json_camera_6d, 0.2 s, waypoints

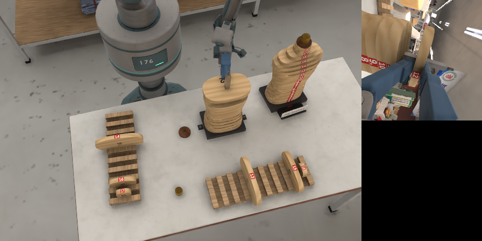R 165 -158 1232, -5 88 -48, -3 -48 -88, 17. Base. Camera 1283, -5 -48 -88
{"arm": {"position": [0.165, -0.158, 1.232], "rotation": [0.998, 0.027, -0.052, -0.032, -0.478, -0.878], "gripper": 0.017}, "base": [0.000, 0.000, 0.000]}

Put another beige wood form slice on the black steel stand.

{"arm": {"position": [0.165, -0.158, 1.233], "rotation": [0.998, 0.028, -0.051, -0.031, -0.478, -0.878], "gripper": 0.032}, "base": [0.000, 0.000, 0.000]}
